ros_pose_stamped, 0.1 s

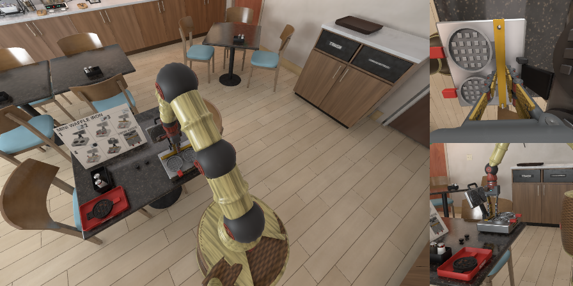R 611 -106 855, 1 1 -100, 98 -21 1, 21. Camera 30 138 1732, 41 -42 -81, -71 -70 0
pose: {position: {x: 0.6111, y: -0.1062, z: 0.8554}, orientation: {x: -0.777, y: -0.630, z: -0.009, w: 0.002}}
gripper: {position: 0.0213}

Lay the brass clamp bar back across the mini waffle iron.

pose: {position: {x: 0.6111, y: -0.1063, z: 0.8594}, orientation: {x: -0.777, y: -0.630, z: -0.006, w: -0.001}}
gripper: {position: 0.0124}
